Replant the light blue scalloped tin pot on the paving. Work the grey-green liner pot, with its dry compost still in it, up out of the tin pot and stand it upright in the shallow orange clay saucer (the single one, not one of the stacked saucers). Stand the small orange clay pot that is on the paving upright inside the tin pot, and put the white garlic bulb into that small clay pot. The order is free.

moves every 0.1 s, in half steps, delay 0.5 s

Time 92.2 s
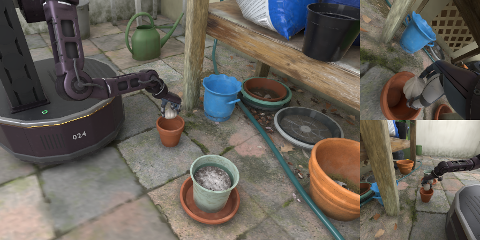C538 R498659464503600492594500535036t513502605i513564605m505538553r492536547l482535543e426600416

R498564499
R500554500
R500540500
R500528500
R500514500
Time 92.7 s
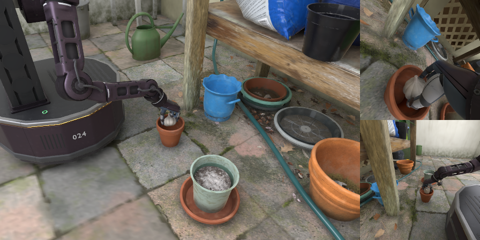C538 R498670463503600492594500535036t513502605i513564605m505538553r492536547l482535543e425602419

hold
hold
hold
Rt501508500i501492499
Rt500501500i500499500
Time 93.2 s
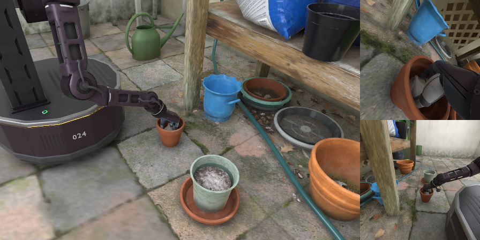C538 R498681462503600492594500535036t513503605i513564605m505538553r492536547l482535543e426605425

Rt500498500i500502500
Rt500497500i500503500
hold
Ri500501500
Rt500497500
hold
Rt500496500i500502500
